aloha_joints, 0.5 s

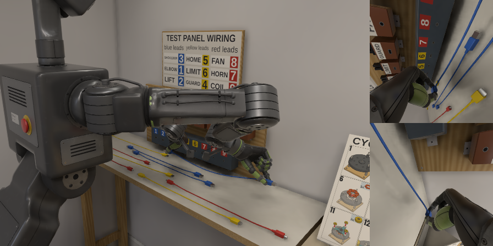R joints 94 48 -123 107 28 -80 60, 530 -351 79, 5 -70 -71, 100 8 0, 4, tips 15 32 124, 16 58 125, 6 44 67, -10 40 59, -21 40 53. L joints 76 2 -100 86 33 -116 68, 489 58 78, -2 71 -71, -100 -5 -1, 3, tips 15 -34 124, 16 -59 125, 7 -44 67, -10 -41 58, -21 -40 53. Torso joints 410. Base. Camera -290 -762 509, 70 66 -27, 69 -72 1
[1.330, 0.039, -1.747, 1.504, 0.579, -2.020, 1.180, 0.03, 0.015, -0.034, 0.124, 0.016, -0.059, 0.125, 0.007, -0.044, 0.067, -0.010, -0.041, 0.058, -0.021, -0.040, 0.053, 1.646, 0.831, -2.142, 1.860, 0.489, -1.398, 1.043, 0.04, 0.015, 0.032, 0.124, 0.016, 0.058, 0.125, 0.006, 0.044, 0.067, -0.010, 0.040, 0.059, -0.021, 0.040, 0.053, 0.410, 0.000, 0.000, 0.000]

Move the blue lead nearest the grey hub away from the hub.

[1.483, -0.187, -2.032, 1.598, 1.031, -2.016, 1.642, 0.00, 0.016, -0.049, 0.118, 0.019, -0.044, 0.119, 0.007, -0.045, 0.063, -0.011, -0.042, 0.056, -0.021, -0.041, 0.051, 1.526, 1.124, -2.127, 2.139, 0.257, -1.458, 1.050, 0.00, 0.016, 0.049, 0.119, 0.018, 0.044, 0.119, 0.006, 0.045, 0.063, -0.010, 0.042, 0.056, -0.021, 0.041, 0.051, 0.411, 0.000, 0.000, 0.000]
